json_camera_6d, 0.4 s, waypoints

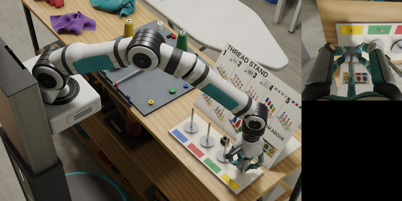R 332 218 1609, 0 67 74, 26 -71 65, 41, tips 0 -28 146, 28 -10 146, 16 23 146, -18 23 146, -27 -9 146. Base. Camera 2259, 0 -67 -74
{"arm": {"position": [0.332, 0.218, 1.609], "rotation": [-0.966, -0.189, 0.176, 0.259, -0.714, 0.651], "gripper": 0.041, "thumb": [0.000, -0.028, 0.146], "index": [0.028, -0.010, 0.146], "middle": [0.016, 0.023, 0.146], "ring": [-0.018, 0.023, 0.146], "little": [-0.027, -0.009, 0.146]}, "base": [0.000, 0.000, 0.000]}

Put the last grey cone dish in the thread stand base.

{"arm": {"position": [0.332, 0.241, 1.634], "rotation": [-0.966, -0.188, 0.178, 0.259, -0.714, 0.651], "gripper": 0.026, "thumb": [0.000, -0.014, 0.139], "index": [0.007, -0.002, 0.135], "middle": [0.003, 0.005, 0.135], "ring": [-0.004, 0.005, 0.135], "little": [-0.007, -0.002, 0.136]}, "base": [0.000, 0.000, 0.000]}
